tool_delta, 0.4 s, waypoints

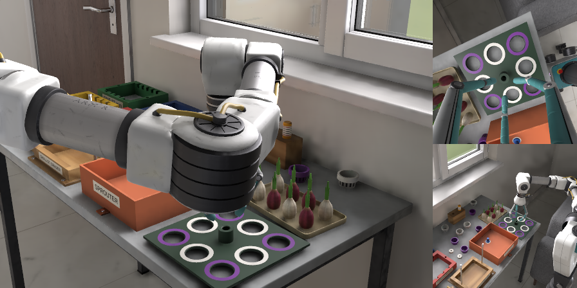R 14 528 956, 0 100 1, -98 0 22, 46, tips 0 -29 200, 26 15 199, -25 14 199. Base. Camera 605, 0 38 92, 100 0 0

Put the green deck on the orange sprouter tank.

R508492534500502499501t500501500i500500500m500500500 B500500500
